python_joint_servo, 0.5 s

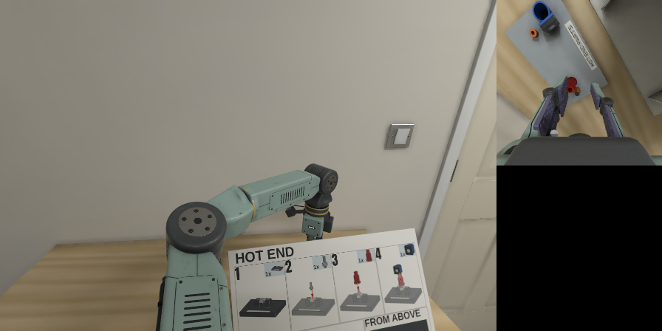R joints -12 108 96 75 71 89 -117, 766 -269 890, 0 0 -100, -82 58 0, 40. Torso joints 602. Base. Camera 248 -12 1373, 93 -12 -34, -13 -99 0
arm.servo_j([-0.201, 1.884, 1.672, 1.306, 1.237, 1.558, -2.040])
arm.gripper.move(0.040)
torso.move(0.602)
base.move(0.000, 0.000, 0.000)

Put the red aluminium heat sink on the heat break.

arm.servo_j([-0.161, 1.875, 1.683, 1.189, 1.245, 1.582, -1.966])
